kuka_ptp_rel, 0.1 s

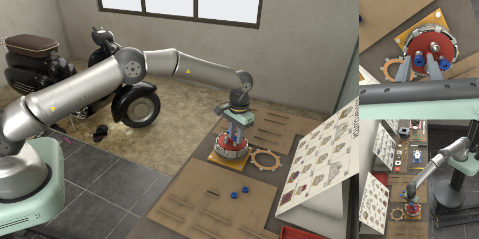R joints -4 65 -11 49 11 67 -18, 746 -11 886, 0 0 -100, -22 98 0, 29. Torso joints 542. Base. Camera 289 -691 1506, 28 78 -56, 94 -35 -3

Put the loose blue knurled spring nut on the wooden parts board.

GRIP(1.1)
